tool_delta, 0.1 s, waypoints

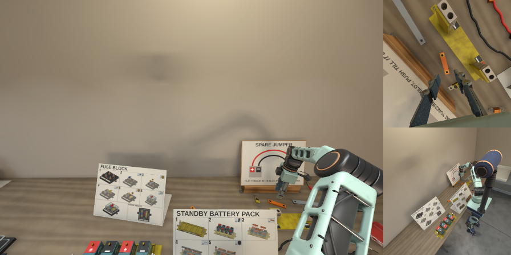R 519 678 513, -1 100 -1, -38 -1 -92, 44. Base. Camera 798, 0 44 90, 100 0 0

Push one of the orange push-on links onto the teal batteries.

R513491532501500501500 B500501500
